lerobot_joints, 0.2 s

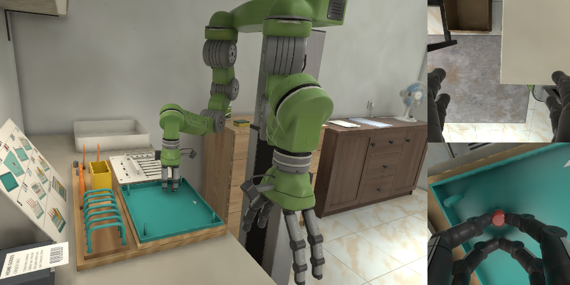R joints -36 -28 55 80 126 139 88, 351 -4 825, 0 -1 -100, 26 97 -1, 11, tips 18 -13 146, 18 14 145, -18 5 145, -18 -5 145. L joints 55 -7 83 38 63 -151 98, 339 560 964, 0 0 -100, 0 -100 0, 126, tips 18 74 147, 18 -74 147, -18 -74 147, -18 74 147. Torso joints 712. Base. Camera 653 882 1274, -45 -85 -28, -89 45 7
{"right_j1.pos": -36.0, "right_j2.pos": -27.8, "right_j3.pos": 55.4, "right_j4.pos": 80.5, "right_j5.pos": 126.3, "right_j6.pos": 138.6, "right_j7.pos": 88.0, "right_grip.pos": 9, "right_thumb_x.pos": 18.3, "right_thumb_y.pos": -13.3, "right_thumb_z.pos": 145.8, "right_index_x.pos": 18.4, "right_index_y.pos": 13.6, "right_index_z.pos": 145.1, "right_middle_x.pos": -18.4, "right_middle_y.pos": 4.8, "right_middle_z.pos": 145.0, "right_ring_x.pos": -18.4, "right_ring_y.pos": -4.8, "right_ring_z.pos": 145.3, "left_j1.pos": 54.5, "left_j2.pos": -7.3, "left_j3.pos": 83.2, "left_j4.pos": 38.1, "left_j5.pos": 62.7, "left_j6.pos": -151.1, "left_j7.pos": 98.2, "left_grip.pos": 100, "left_thumb_x.pos": 18.4, "left_thumb_y.pos": 74.0, "left_thumb_z.pos": 146.6, "left_index_x.pos": 18.4, "left_index_y.pos": -74.1, "left_index_z.pos": 146.5, "left_middle_x.pos": -18.4, "left_middle_y.pos": -74.1, "left_middle_z.pos": 146.5, "left_ring_x.pos": -18.4, "left_ring_y.pos": 74.1, "left_ring_z.pos": 146.5, "t1.pos": 711.5, "forward.pos": 0.0, "left.pos": 0.0, "turn_left.pos": 0.0}

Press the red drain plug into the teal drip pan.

{"right_j1.pos": -36.0, "right_j2.pos": -27.7, "right_j3.pos": 55.2, "right_j4.pos": 80.5, "right_j5.pos": 126.5, "right_j6.pos": 138.5, "right_j7.pos": 88.1, "right_grip.pos": 0, "right_thumb_x.pos": 18.3, "right_thumb_y.pos": 3.2, "right_thumb_z.pos": 137.8, "right_index_x.pos": 18.4, "right_index_y.pos": -10.0, "right_index_z.pos": 133.1, "right_middle_x.pos": -18.4, "right_middle_y.pos": -17.2, "right_middle_z.pos": 131.5, "right_ring_x.pos": -18.4, "right_ring_y.pos": 17.2, "right_ring_z.pos": 131.8, "left_j1.pos": 54.5, "left_j2.pos": -7.3, "left_j3.pos": 83.1, "left_j4.pos": 38.1, "left_j5.pos": 62.7, "left_j6.pos": -151.0, "left_j7.pos": 98.1, "left_grip.pos": 100, "left_thumb_x.pos": 18.4, "left_thumb_y.pos": 74.0, "left_thumb_z.pos": 146.6, "left_index_x.pos": 18.4, "left_index_y.pos": -74.1, "left_index_z.pos": 146.5, "left_middle_x.pos": -18.4, "left_middle_y.pos": -74.1, "left_middle_z.pos": 146.5, "left_ring_x.pos": -18.4, "left_ring_y.pos": 74.1, "left_ring_z.pos": 146.5, "t1.pos": 711.7, "forward.pos": -0.1, "left.pos": -0.1, "turn_left.pos": 0.0}
